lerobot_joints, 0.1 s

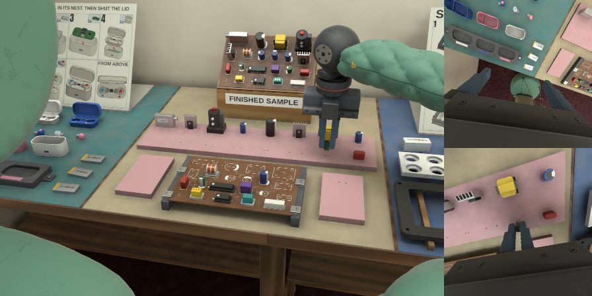R joints 89 56 -85 105 -90 94 -122, 769 -324 870, 1 0 -100, -16 -99 0, 11. L joints 93 54 -65 111 102 -115 60, 680 292 1086, 0 0 -100, 0 -100 0, 110. Torso joints 502. Camera -57 -213 1350, 85 12 -52, 12 -99 -4
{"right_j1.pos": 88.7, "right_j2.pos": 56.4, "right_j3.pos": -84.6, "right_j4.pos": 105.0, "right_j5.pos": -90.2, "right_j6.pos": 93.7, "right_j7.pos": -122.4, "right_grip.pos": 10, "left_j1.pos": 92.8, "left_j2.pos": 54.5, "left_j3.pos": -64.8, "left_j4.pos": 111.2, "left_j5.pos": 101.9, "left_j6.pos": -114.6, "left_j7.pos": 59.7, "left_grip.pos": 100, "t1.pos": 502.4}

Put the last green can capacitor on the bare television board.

{"right_j1.pos": 89.7, "right_j2.pos": 56.4, "right_j3.pos": -83.8, "right_j4.pos": 106.1, "right_j5.pos": -89.1, "right_j6.pos": 95.3, "right_j7.pos": -112.2, "right_grip.pos": 0, "left_j1.pos": 92.8, "left_j2.pos": 54.5, "left_j3.pos": -64.8, "left_j4.pos": 111.2, "left_j5.pos": 101.9, "left_j6.pos": -114.6, "left_j7.pos": 59.7, "left_grip.pos": 100, "t1.pos": 502.4}
